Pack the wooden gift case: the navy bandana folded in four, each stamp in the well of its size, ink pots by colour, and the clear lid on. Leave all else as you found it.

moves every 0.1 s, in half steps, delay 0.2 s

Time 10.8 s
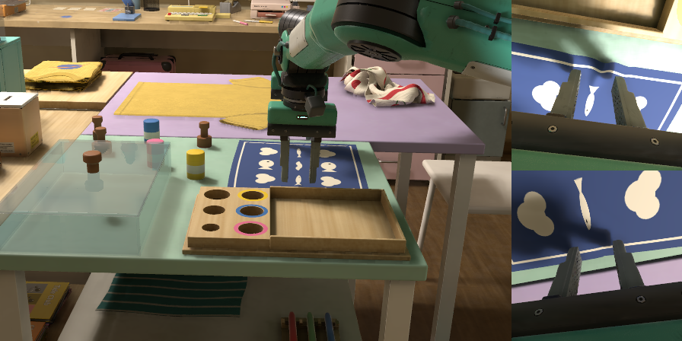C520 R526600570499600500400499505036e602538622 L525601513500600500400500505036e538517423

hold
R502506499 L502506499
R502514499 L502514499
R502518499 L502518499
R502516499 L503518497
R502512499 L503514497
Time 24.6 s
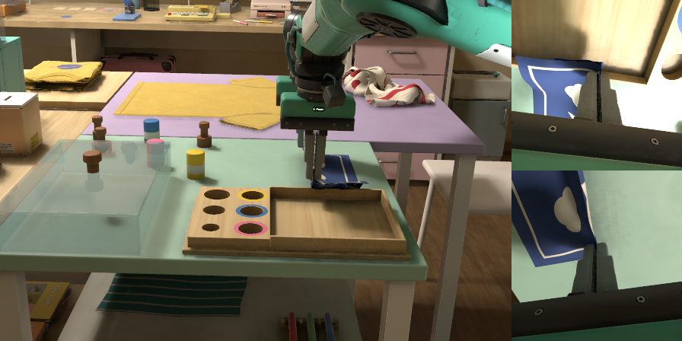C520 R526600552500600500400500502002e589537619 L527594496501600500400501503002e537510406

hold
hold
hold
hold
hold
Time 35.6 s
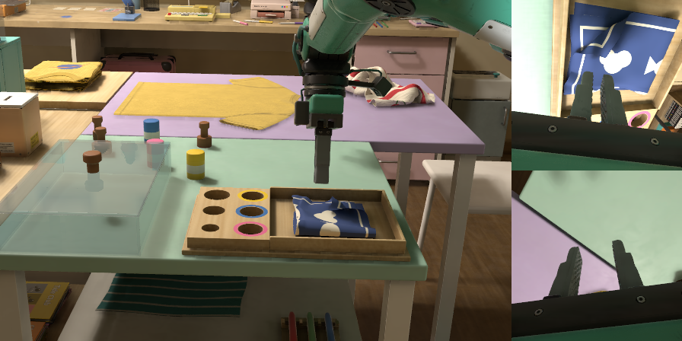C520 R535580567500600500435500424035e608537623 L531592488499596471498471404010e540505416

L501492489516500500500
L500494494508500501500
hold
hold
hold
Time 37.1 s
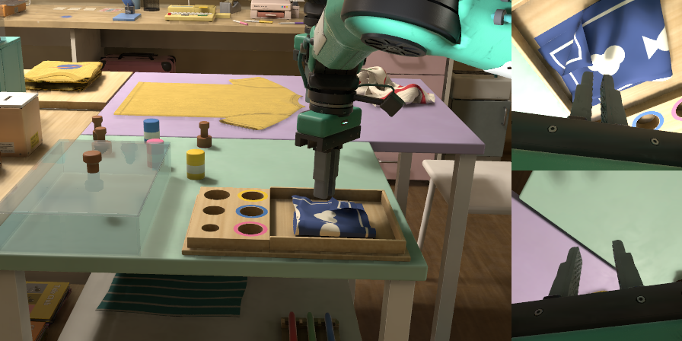C520 R535580568500600500435500424035e608537623 L532596483499600496434496425010e537512395

L505504496502518499500
hold
hold
hold
L502500499
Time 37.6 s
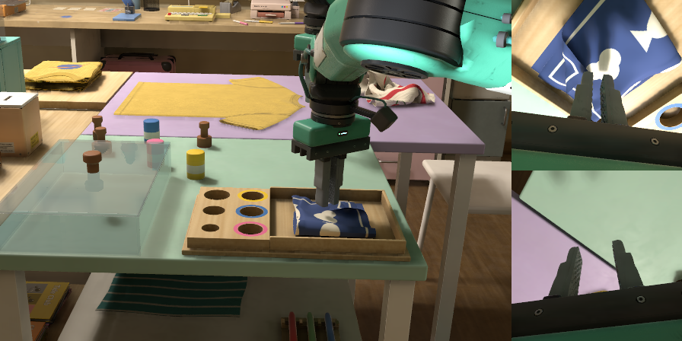C520 R535580568500600500435500424035e608537623 L533598482500600500416500446010e536515391

L502504499
L503510500
L503510500502500499500
L503510500
L502508499
L503506497
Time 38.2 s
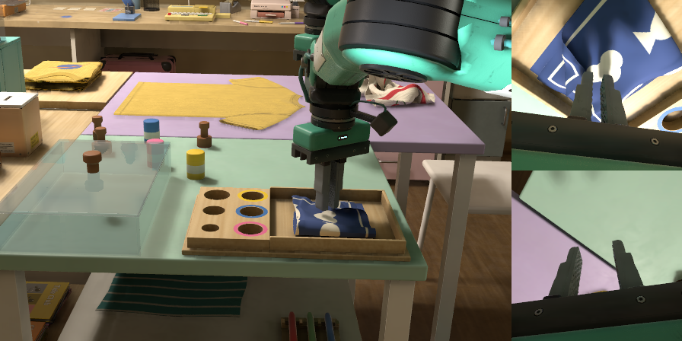C520 R535580568500600500435500424035e608537623 L533600482500600500416501446010e536516392

L503504497
L502504499
L502506499
L502506499
L502498499
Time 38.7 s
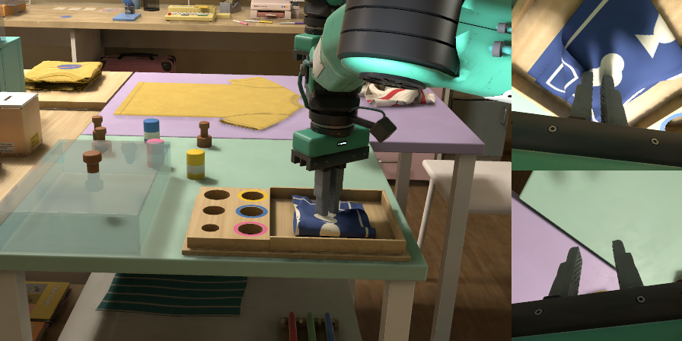C520 R535580568500600500435500424035e608537623 L533602482501600501416501446010e536518392

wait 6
L503500497
L504500499
L507500502500500500506
L508500503
L508500503500500500506
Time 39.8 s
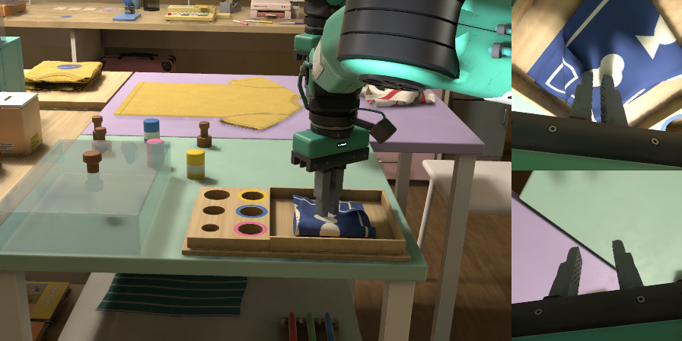C520 R535580568500600500435500424035e608537623 L533602482501600501416501446010e536518392

L508500503
L508500503500500500507
L508500503
L508500503500500500506
hold
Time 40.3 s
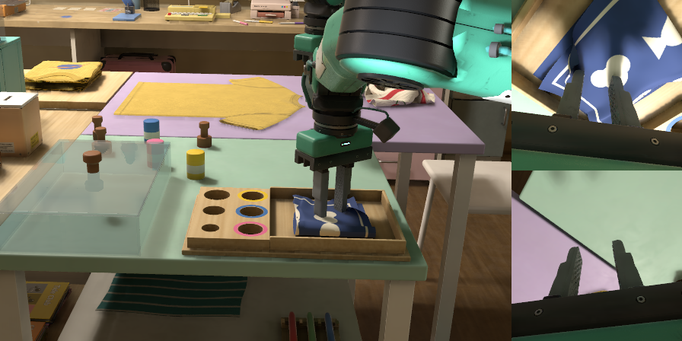C520 R535580568500600500435500424035e608537623 L535602483501600500416501446029e535518393

hold
hold
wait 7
L503502497502500499500
L503502497503500497500
hold
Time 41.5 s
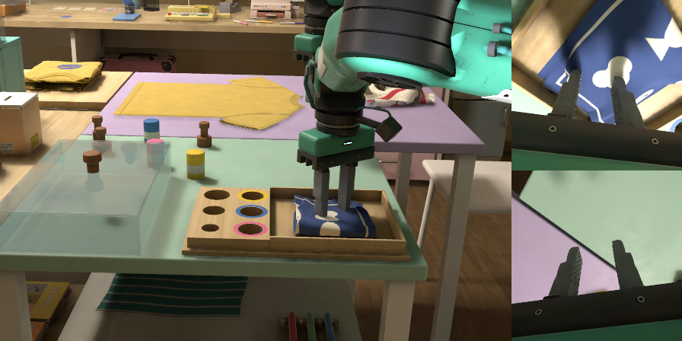C520 R535580568500600500435500424035e608537623 L536602484501600500416501446034e535518394

hold
hold
hold
L503502500498500501497
L506502500498500501490
L507502502498500501508
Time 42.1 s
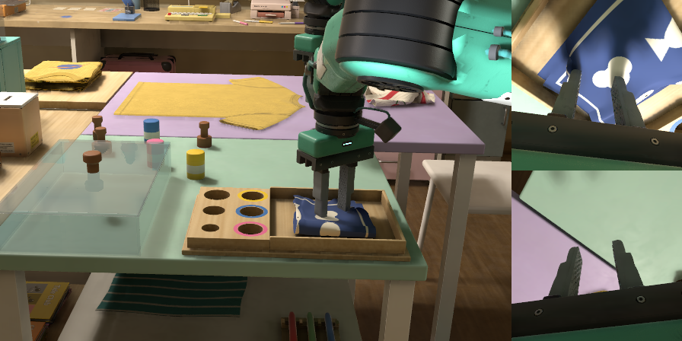C520 R535580568500600500435500424035e608537623 L536602483502600501416502446033e535519393

L507502502
L510502502500500500520
L510502502
L510502502500500500506
L510502502
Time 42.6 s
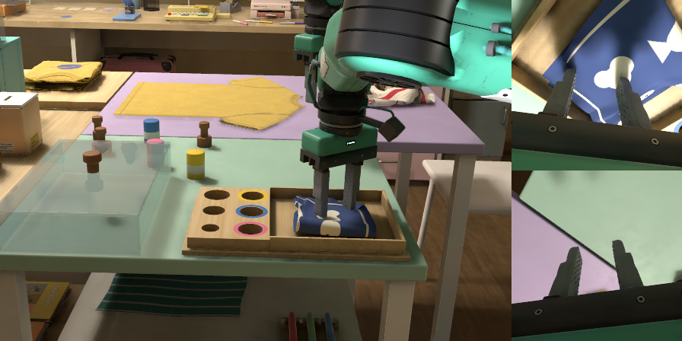C520 R535580568500600500435500424035e608537623 L537602484501600500416501446046e535518394

L507502502500500500506
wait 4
L504504499
hold
L506504500
L507504502500500500506
L510504502
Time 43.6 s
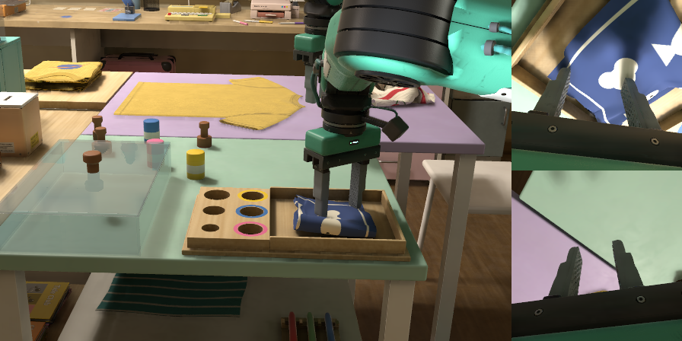C520 R535580568500600500435500424035e608537623 L538602485501600500416501446057e535518395

L508504503500502500506
L508504503
L508504503500500500505
hold
hold
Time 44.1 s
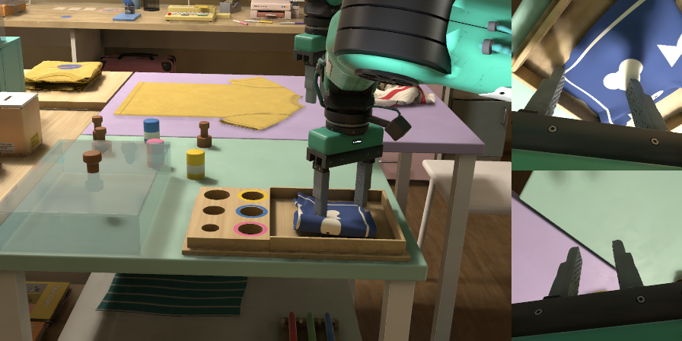C520 R535580568500600500435500424035e608537623 L539602486500600500416500446074e535518396

hold
R480498499 L504482499
R455498497 L505456496
R425498496 L504434489e510462484
R408498495 L506428476502498499500e513454470
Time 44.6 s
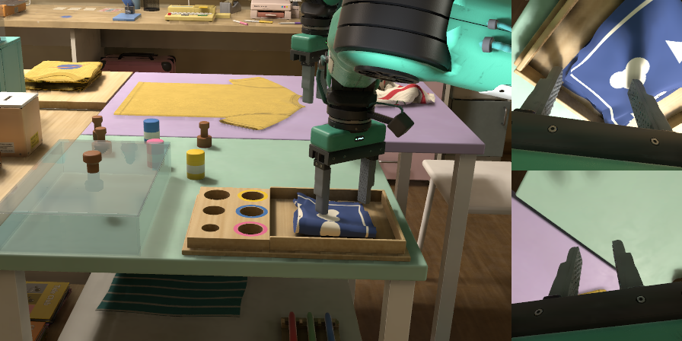C520 R532580568500600500435500424035e607537623 L540600486500600500416500446074e535517397

R395498496 L514434446500492500500e517458443
R393498495 L520446416500490500500e520470416
R393502495 L523458398500488500500e527474400
R393508495 L523462392500488500500e534476396
R397518497 L524464394500486500500e541478398
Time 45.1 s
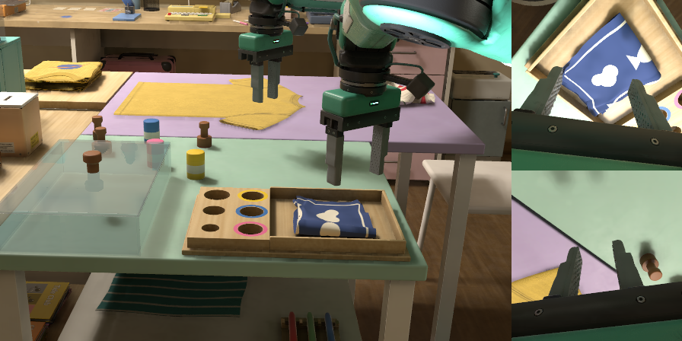C520 R506580567500600500435500424035e586534617 L542584473500600500419500442074e539507384

R405526498 L526464395499486498500
R425526499 L524464394499486498500
R448520498501500502500 L524464394500488500500
R475510498 L526464395500488500500e569494400
L524466400499488498500e572496406
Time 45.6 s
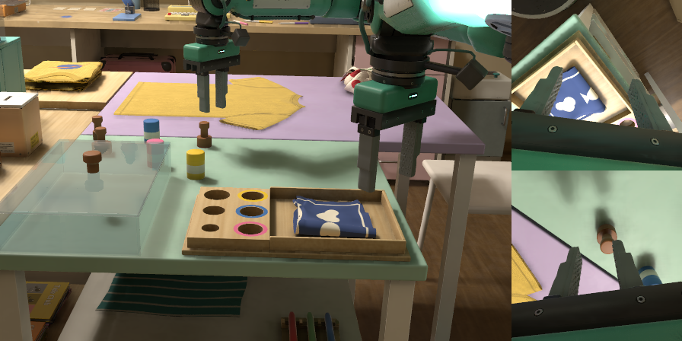C520 R482586567500600500435500424035e566534607 L548575445500600500427500432074e551502356

L520474419499490498500e562502428
L512482444498494501500
L506490471
L502496490499498498500
hold
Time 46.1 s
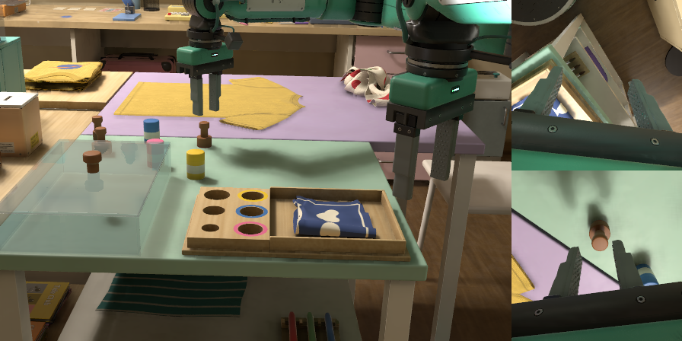C520 R480587567500600500435500424035e564535605 L552568424499600500432500426074e568501333

hold
hold
hold
R500516497
R496534495
R497544497
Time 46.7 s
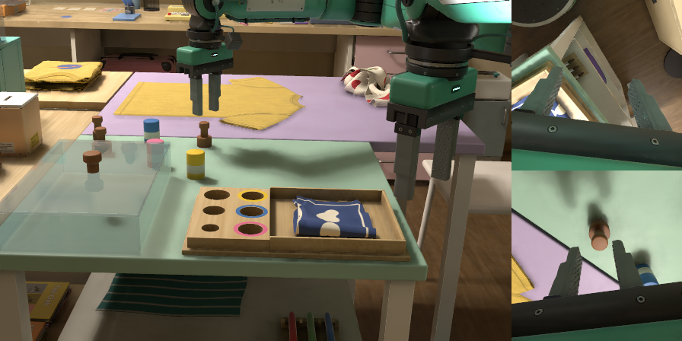C520 R480587567500600500435500424035e564535605 L552568424500600500433500426074e569501333

R500540497
R503526497e492504497
R503510497500500500500
R502500499
hold
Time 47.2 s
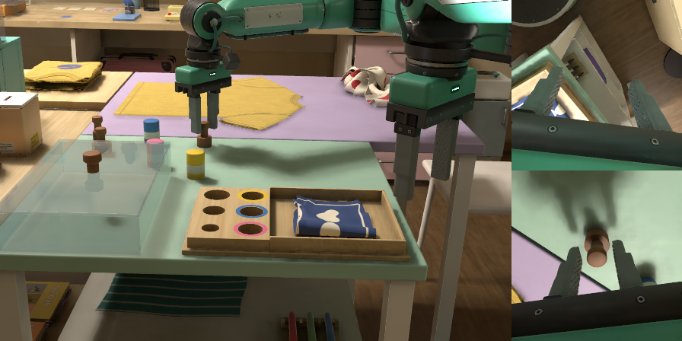C520 R479597566500600500435500424035e563538605 L552568424500600500433500426074e569501333

R502498499500500500465
hold
hold
hold
hold
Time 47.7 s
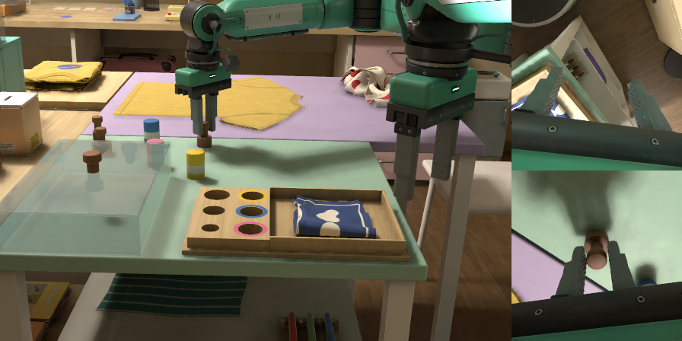C520 R479597566500600500435500424020e563538605 L552568424500600500433500426074e569501333

hold
R503476495
R504458483
R506450452
R510452423
R511458403
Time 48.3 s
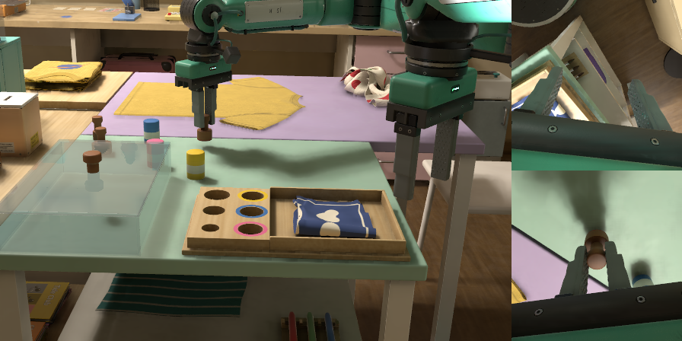C520 R479592564500600500435500424019e563536605 L552568424500600500433500426074e569501333

R513466399e458486465
R513474393e459482462
R514480395
R514484392
R514490392
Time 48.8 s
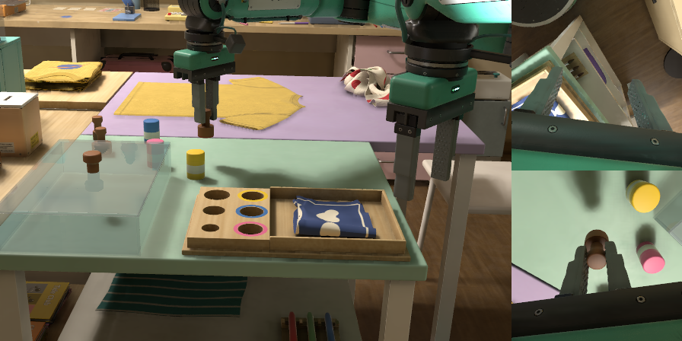C520 R482583538500600500435500424019e554532598 L552568424500600500433500426074e569501333

R513496393
R513498393
R514500392
R514502392e455496433
R513504393e458492431
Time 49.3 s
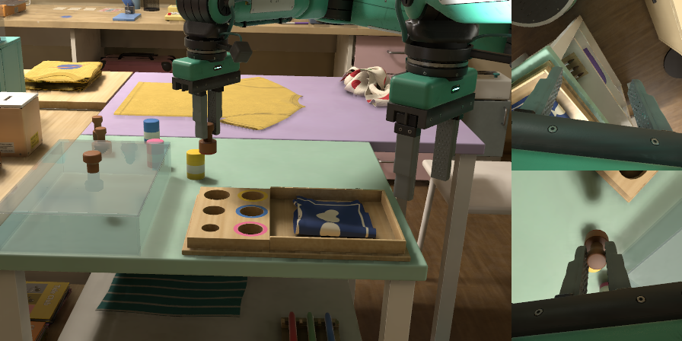C520 R485582510500600500435500424019e543531584 L552568424500600500433500426074e569501333

R513508393e460496426
R513512396e460510421
R514514403e466508424
R510518430e476508442 L503498500
R507518457e484512461
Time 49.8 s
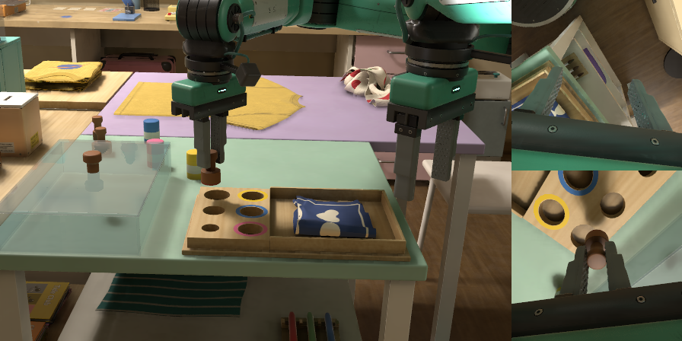C520 R488584482501600500435501424019e531531565 L552568424500600500433500426074e569501333

R504512480
hold
hold
hold
hold
R501500502
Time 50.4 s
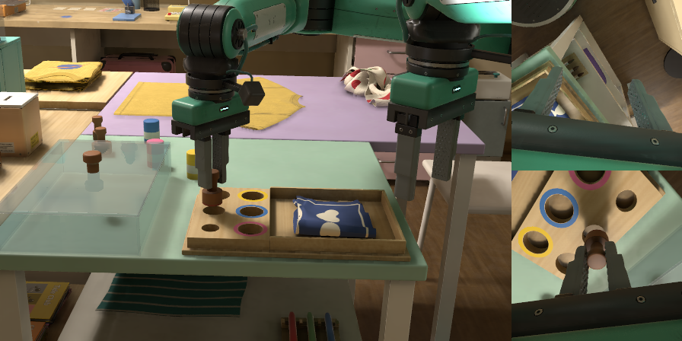C520 R489588473500600500435500424019e528532557 L552568424500600500433500426074e569501333

R501500504
hold
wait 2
R504504502
R507510502
R507516502
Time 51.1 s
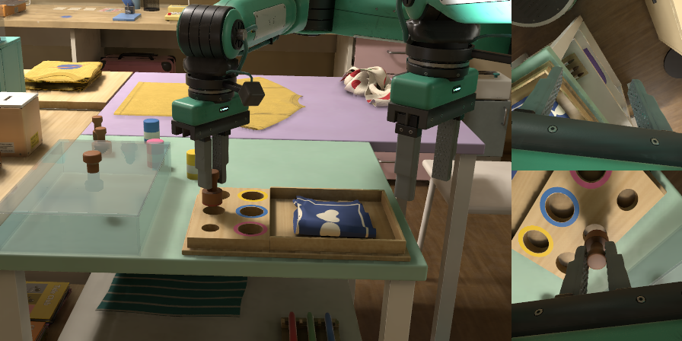C520 R489588474501600500435500424019e528533557 L552568424500600500433500426074e569501333

R504520502
R501524502
R501522502
R501516502
hold
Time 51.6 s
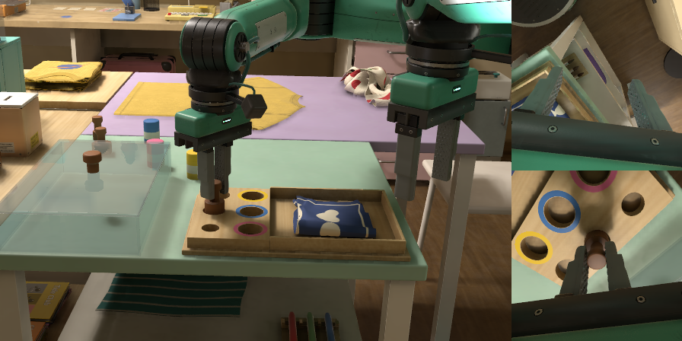C520 R490593474500600500435500424019e528535558 L552568424500600500433500426074e569501333

R503500500
hold
hold
R502500499500500500511
hold
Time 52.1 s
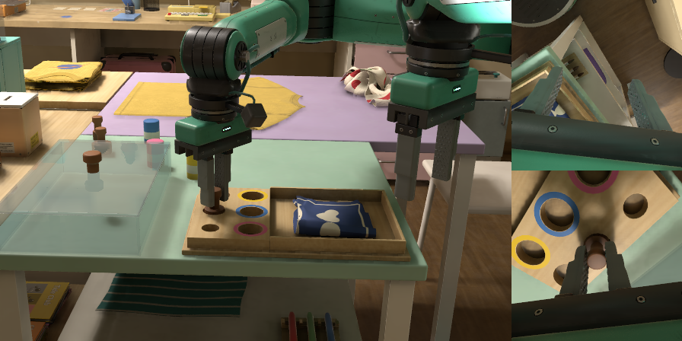C520 R490595474500600500435500424019e528536558 L552568424500600500433500426074e569501333

hold
R501498502
R500486506
R497466508
R481456527501498502505
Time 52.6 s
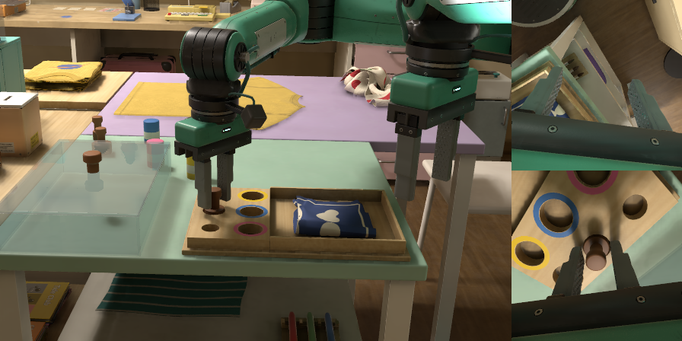C520 R490595474500600500435500424030e528536558 L552568424500600500433500426074e569501333

R459462554503496503500
R444474578503496503500
R436480588503494503500
R434484589503494503500
R434488589502494506500
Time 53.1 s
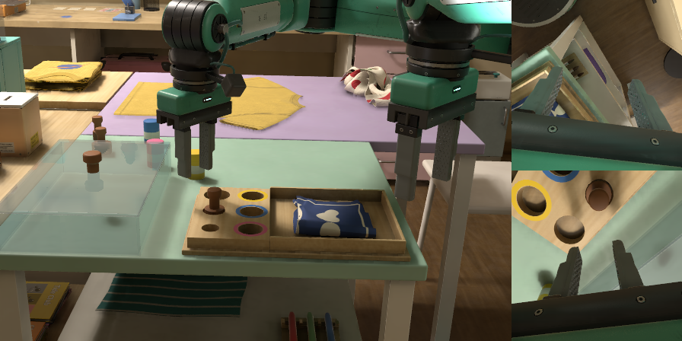C520 R480587487499600502437500422035e530532563 L552568424500600500433500426074e569501333

R434492589502494506500
R434494589504494505500
R435496586504494505500
R434496589504494505500
R434498589504494505500
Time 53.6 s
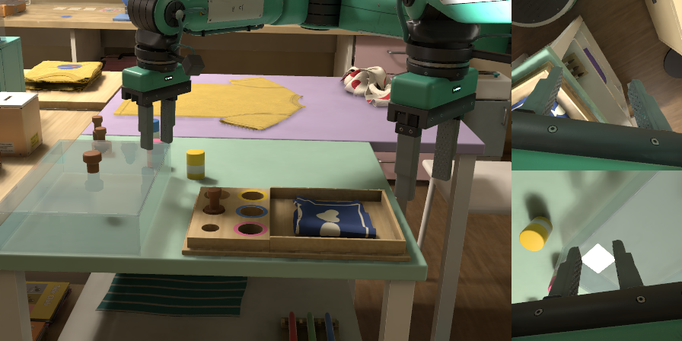C520 R462585510495600504442500419035e533532570 L552568424500600500433500426074e569501333

R434500589502494506500
R436502585502494506500
R435502586504494505500
R436502585504496505500
R436504585504496505500
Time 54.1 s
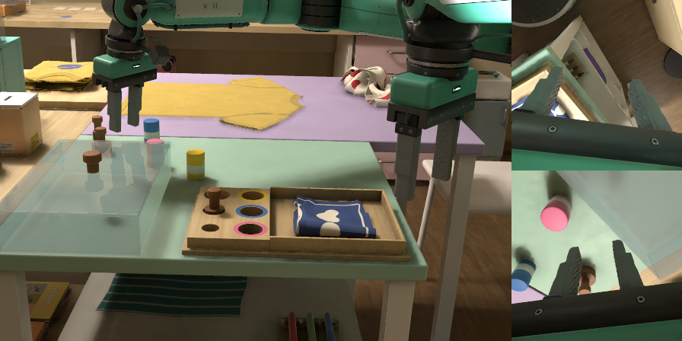C520 R444585534491599505446500416035e534533570 L552568424500600500433500426074e569501333

R446504571502496506500
R458502552
R475498532503498503500
R492498512
hold
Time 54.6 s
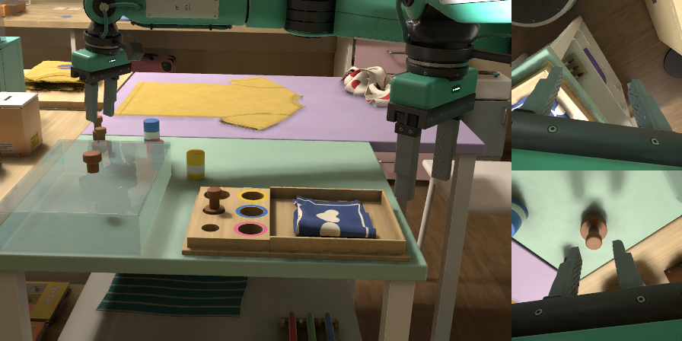C520 R430587553488599507449500414035e529534561 L552568424500600500433500426074e569501333

hold
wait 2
R503496497
R505496496
hold
hold
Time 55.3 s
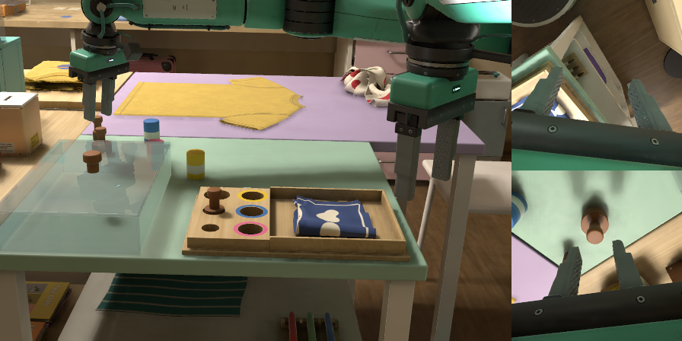C520 R429587553488599508450500414035e529534559 L552568424500600500433500426074e569501333

hold
R506518500499500498500
R506538500
R506548500
R503542500
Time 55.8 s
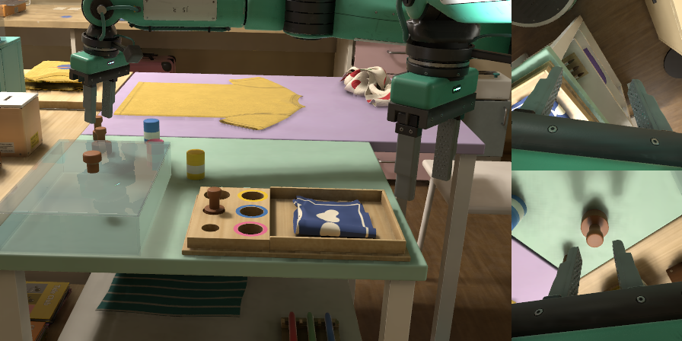C520 R429589553488599507449500414035e529535559 L552568424500600500433500426074e569501333

R503526500
R504510499
R504500499
hold
R504498499498500501465
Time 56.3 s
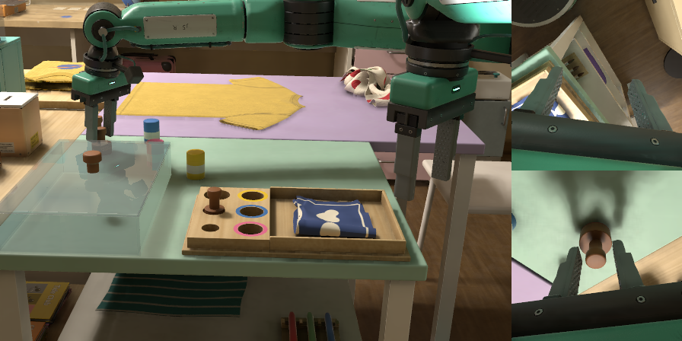C520 R429597553488599507450500414035e529539559 L552568424500600500433500426074e569501333

hold
hold
hold
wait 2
R503476500
R503452497
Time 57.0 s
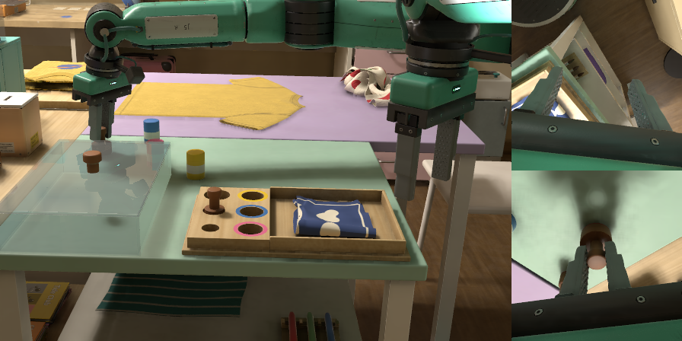C520 R429597553488599506450499414019e529539560 L552568424500600500433500426074e569501333

R508426493
R517414486
R536424466
R556450443
R569478430e524482546
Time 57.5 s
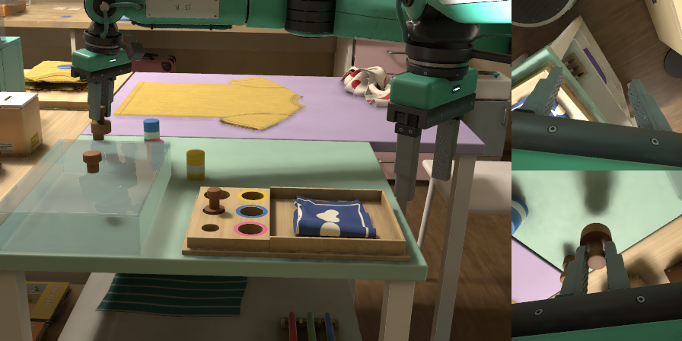C520 R431584552488599507450499414019e530533562 L552568424500600500433500426074e569501333

R573492423
R576498420
R575498421
R575500421
R575500421
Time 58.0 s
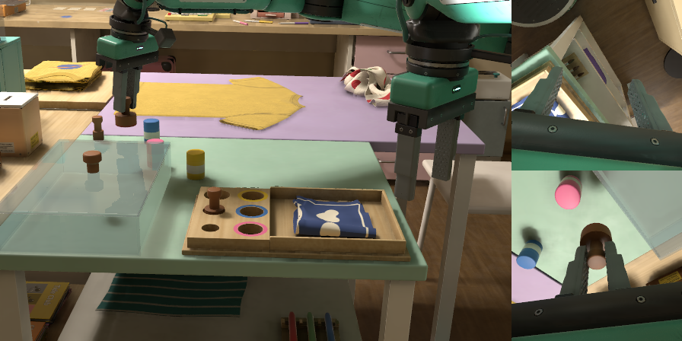C520 R447578534487599507450499414019e536528574 L552568424500600500433500426074e569501333

R575500421
R574500420
R572500421
R575498421
R575498421
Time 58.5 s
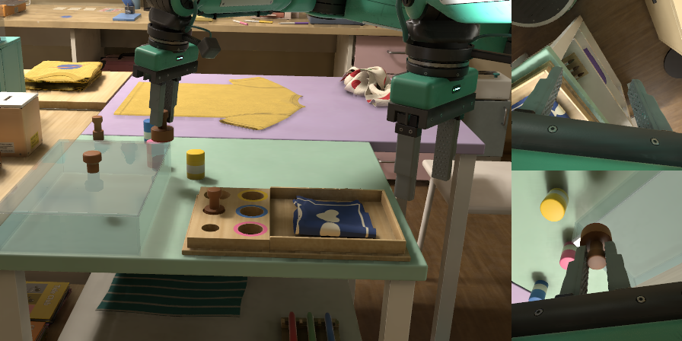C520 R467578514487599507449499414019e538528577 L552568424500600500433500426074e569501333

R572502424
R566520432
R556538443e485510473
R535546464
R515540487
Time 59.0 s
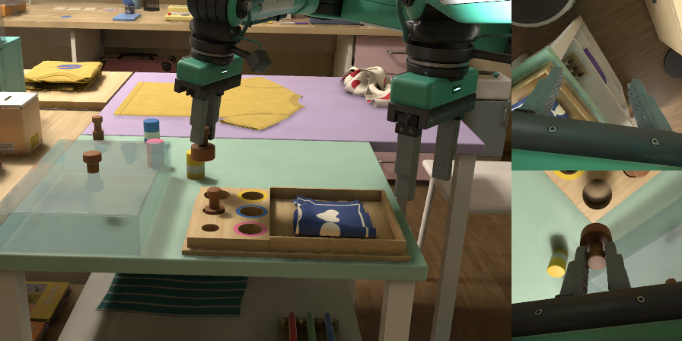C520 R485579494488599507450499414019e535528572 L552568424500600500433500426074e569501333

R504524499
hold
hold
hold
hold
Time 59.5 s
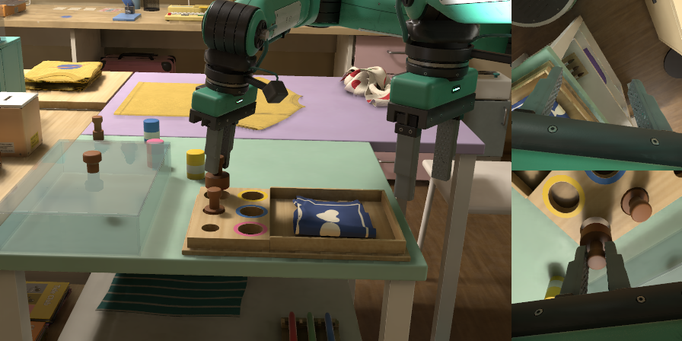C520 R490588489488599506450499414019e534530570 L552568424500600500433500426074e569501333

hold
R500500503
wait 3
R503510500
R504524499
R504532499
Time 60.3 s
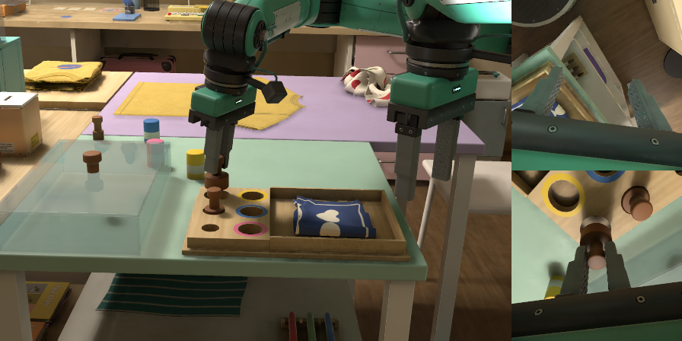C520 R489588489488599506450499414019e534531570 L552568424500600500433500426074e569501333

R502530499
R503520500
R501508502
hold
hold
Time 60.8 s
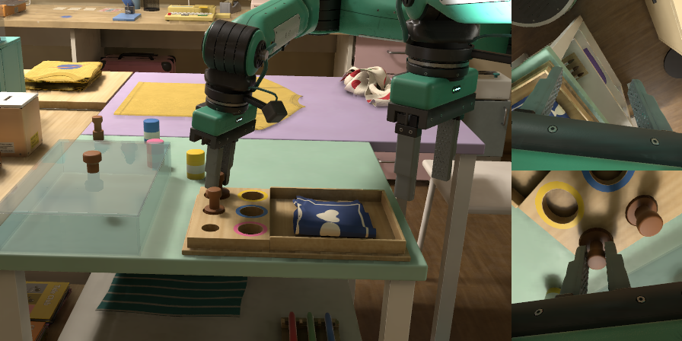C520 R490595489488599506450500414019e533534570 L552568424500600500433500426074e569501333

hold
R503498500500500500511
hold
hold
R500498500
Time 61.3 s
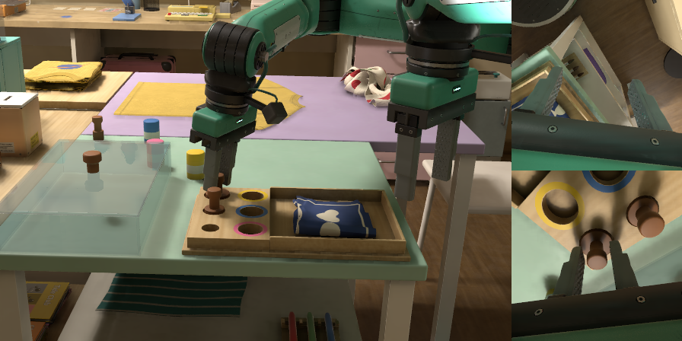C520 R490595489488599506450500414030e533534570 L552568424500600500433500426074e569501333

R500486500
R500466503
R489446518501500502500
R470438542503502503500
R450452565504502505505
R438474581505502506500
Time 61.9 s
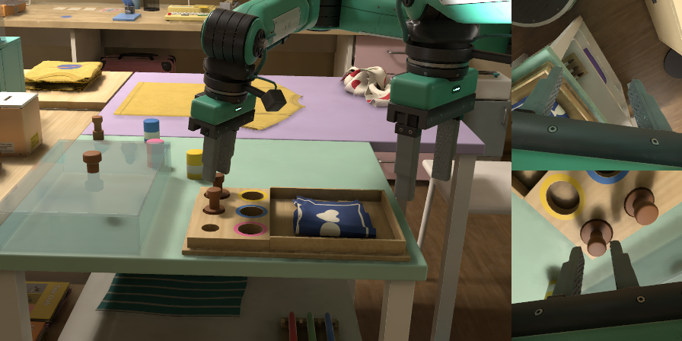C520 R488589490488599507450500414030e534531571 L552568424500600500433500426074e569501333

R433492588505502509500
R432498589505504509500
R432498589504504507500e513500521
R432498589505502506500e510496515
R432498589507502508500
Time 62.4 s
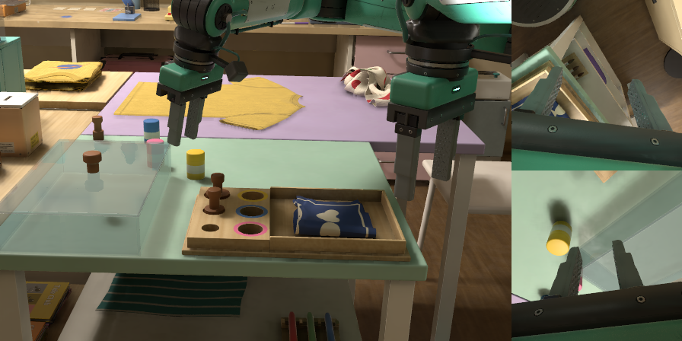C520 R472583511482598511447500415035e538529578 L552568424500600500433500426074e569501333

R432498589505502509500
R433496588505502509500
R433496588505504509500
R432496586505504509500
R432496586507502508500
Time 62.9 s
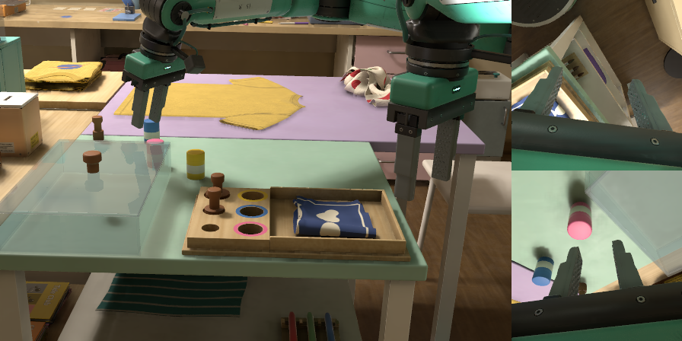C520 R454583535477596515446500416035e541529582 L552568424500600500433500426074e569501333

R432496586507502508500
R432496586505502509500
R433498585505502509500
R433498585505502509500
R444504567505502509500
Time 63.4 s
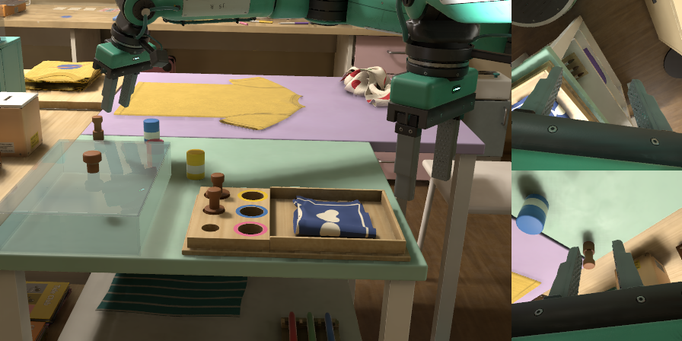C520 R435583558471594520443500418035e538531578 L552568424500600500433500426074e569501333

R466518540
R486522517
R497512505
R502500499
hold
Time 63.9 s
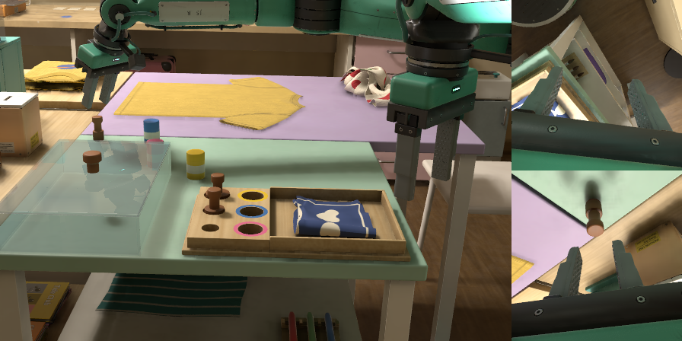C520 R423586574467592523442500418035e534534570 L552568424500600500433500426074e569501333

hold
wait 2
R503496497
R505496496
hold
hold
